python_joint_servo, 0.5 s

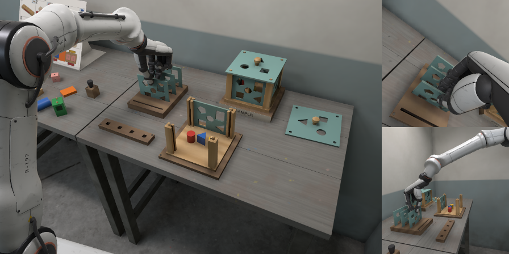R joints -3 26 87 -25 37 16, 781 32 112, 1 1 -100, 98 -19 0, 0, tips 22 56 176, 34 75 179, 10 76 177, -14 57 89, -27 49 86. Torso joints 424. Base. Camera -77 -391 711, 71 23 -67, 28 -96 -3
arm.servo_j([-0.060, 0.454, 1.510, -0.444, 0.646, 0.276])
arm.gripper.move(0.000)
arm.move_thumb(0.022, 0.056, 0.176)
arm.move_index(0.034, 0.075, 0.179)
arm.move_middle(0.010, 0.076, 0.177)
arm.move_ring(-0.014, 0.057, 0.089)
arm.move_little(-0.027, 0.049, 0.086)
torso.move(0.424)
base.move(0.000, 0.000, 0.000)

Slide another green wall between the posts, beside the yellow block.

arm.servo_j([0.024, 0.362, 1.479, -0.201, 0.763, -0.165])
arm.move_thumb(0.025, 0.093, 0.160)
arm.move_index(0.029, 0.054, 0.170)
arm.move_middle(0.008, 0.060, 0.168)
arm.move_little(-0.026, 0.049, 0.087)
